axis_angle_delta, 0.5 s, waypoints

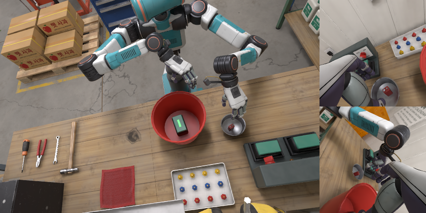R 462 48 262, 38 -7 -92, 47 87 13, 76, tips 15 2 122, 21 93 122, 4 93 123, -13 94 120, -28 93 103. L 606 212 176, 7 -11 -99, -95 -32 -3, 57, tips 15 -12 122, 21 -84 123, 4 -84 123, -13 -84 120, -28 -85 105. Camera 925 38 1001, -44 -14 -89, 13 97 -22

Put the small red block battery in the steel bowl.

right position: 0.0 0.0 0.0; gripper: 7.7; thumb: 0.0 0.0 0.0; index: 0.0 0.1 0.0; middle: 0.0 0.1 0.0; ring: 0.0 0.0 0.0; little: 0.0 0.0 0.0
left position: -0.8 -0.2 1.6; rotation: 0.03 0.87 0.50 0.2; gripper: 5.8; thumb: 0.0 0.0 0.0; index: 0.0 0.0 0.0; middle: 0.0 0.0 0.0; ring: 0.0 0.0 0.0; little: 0.0 -0.1 0.0
